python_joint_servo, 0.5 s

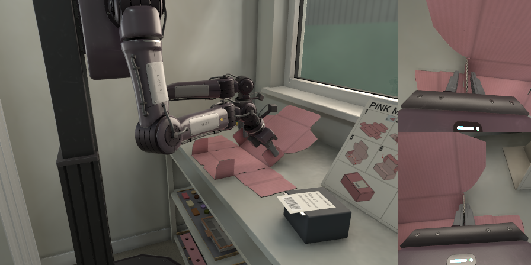R joints 1 9 -32 94 24 -56 11, 535 -104 59, 60 -1 -80, 1 -100 2, 2. L joints 17 -2 -17 78 9 -93 10, 532 125 60, 3 3 -100, 5 -100 -3, 27. Torso joints 821. Base. Camera -40 -933 477, 31 89 -32, 94 -34 -3
right.servo_j([0.012, 0.162, -0.563, 1.642, 0.410, -0.983, 0.184])
right.gripper.move(0.002)
left.servo_j([0.290, -0.034, -0.289, 1.365, 0.158, -1.628, 0.178])
left.gripper.move(0.027)
torso.move(0.821)
base.move(0.000, 0.000, 0.000)

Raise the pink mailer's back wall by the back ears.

right.servo_j([0.010, 0.166, -0.571, 1.639, 0.417, -0.965, 0.185])
right.gripper.move(0.003)
left.gripper.move(0.000)
